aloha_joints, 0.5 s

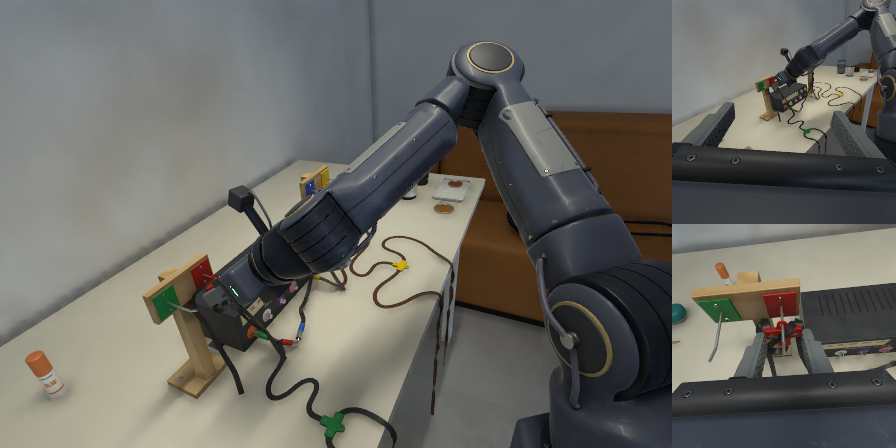R joints -95 -37 -97 122 57 -59 95, 480 -449 977, 65 -48 -59, -60 -80 -1, 39. L joints 4 5 -8 123 70 78 38, 360 79 1137, 13 -99 -7, -97 -11 -22, 110. Torso joints 484. Camera 361 14 1315, -11 -87 -49, -98 17 -8
[0.066, 0.084, -0.132, 2.149, 1.214, 1.366, 0.659, 1.00, -1.665, -0.653, -1.696, 2.131, 0.992, -1.037, 1.659, 0.35, 0.484]

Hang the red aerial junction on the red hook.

[0.067, 0.084, -0.132, 2.149, 1.214, 1.366, 0.659, 1.00, -1.664, -0.652, -1.696, 2.137, 0.982, -1.042, 1.666, 0.49, 0.484]
